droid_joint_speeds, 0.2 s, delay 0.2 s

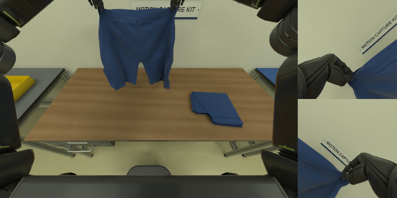R joints 125 19 -110 61 -105 51 -127, 729 -109 1349, 47 0 -88, 88 0 47, 0, tips 12 34 104, 18 43 106, 2 40 106, -10 38 102, -24 40 92. L joints 115 33 -92 64 67 -55 38, 730 215 1348, 47 0 -88, -88 0 -47, 0, tips 13 -33 104, 19 -44 106, 4 -41 107, -11 -38 103, -24 -40 92. Torso joints 776. Base. Head 0 52. Camera 127 0 1440, 62 0 -78, 0 -100 0

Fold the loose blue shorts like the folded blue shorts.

[0.06, 0.07, -0.01, 0.15, -0.04, 0.03, 0.08, 1.00, 0.000, 0.000, 0.000, 0.000, 0.000, 0.000, 0.000, 0.000, 0.000, 0.000, 0.000, 0.000, 0.000, 0.000, 0.000, 0.04, 0.06, 0.00, 0.13, -0.03, -0.04, 0.07, 1.00, 0.000, 0.000, 0.000, 0.000, 0.000, 0.000, 0.000, 0.000, 0.000, 0.000, 0.000, 0.000, 0.000, 0.000, 0.000, 0.000, 0.178, 0.048, -0.01, 0.00, 0.00]
